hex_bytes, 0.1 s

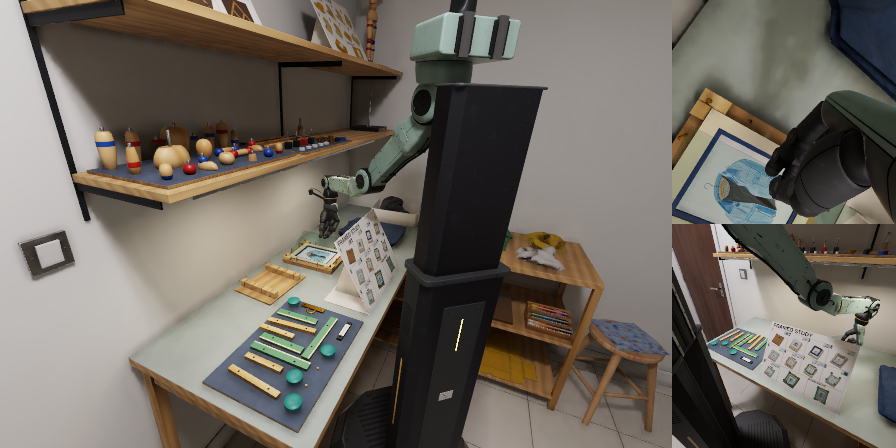R -51 632 1418, -29 74 -60, 41 67 62, 0, tips 18 46 148, 31 63 151, 8 65 150, -13 52 67. Base. Camera 741, 1 38 93, 100 -3 0

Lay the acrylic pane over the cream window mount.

80481E8157B08167F6FFF800800800800800800800800800800800800800800800
